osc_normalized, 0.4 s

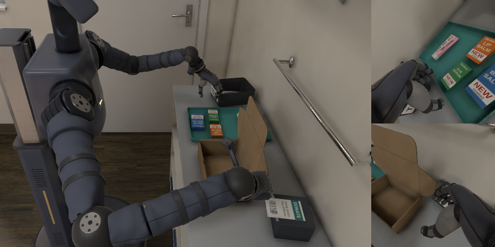R 547 -356 966, -9 49 -87, 98 19 0, 68, tips 15 6 124, 21 88 125, 4 88 125, -12 89 122, -27 91 109. L 584 288 881, 1 6 -100, -96 28 0, 52, tips 15 -14 124, 21 -81 125, 4 -82 125, -13 -83 121, -27 -84 109. Base. Camera 258 -911 1611, 15 79 -59, 99 -14 6

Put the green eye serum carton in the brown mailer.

[0.000, 0.000, 0.000, 0.000, 0.000, 0.000, -0.42, 0.000, 0.000, 0.000, 0.000, 0.000, 0.000, 0.000, 0.000, 0.000, 0.000, 0.000, 0.000, 0.000, 0.000, 0.000, 0.104, -0.315, -0.129, 0.054, -0.008, 0.224, -0.15, 0.000, 0.000, 0.000, 0.000, 0.000, 0.000, 0.000, 0.000, 0.000, 0.000, 0.000, 0.000, 0.000, 0.000, 0.000, 0.000, 0.000, 0.000]
